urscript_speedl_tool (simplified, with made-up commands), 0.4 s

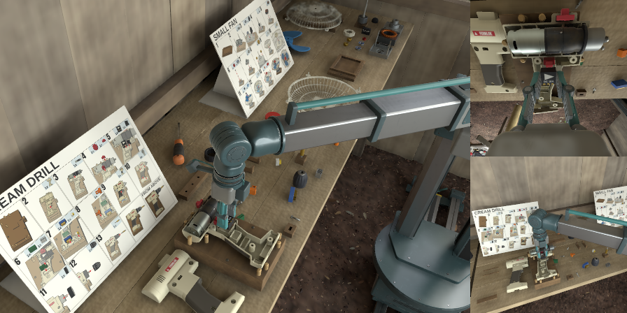R 20 817 686, 1 100 0, 45 0 89, 27. Base. Camera 920, 3 67 74, 100 -5 0

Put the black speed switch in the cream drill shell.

speedl(in_tool([0.000, 0.000, 0.027, 0.00, 0.00, 0.00]), a=5)
rq_move(255)
set_base([0.000, 0.000, 0.000])
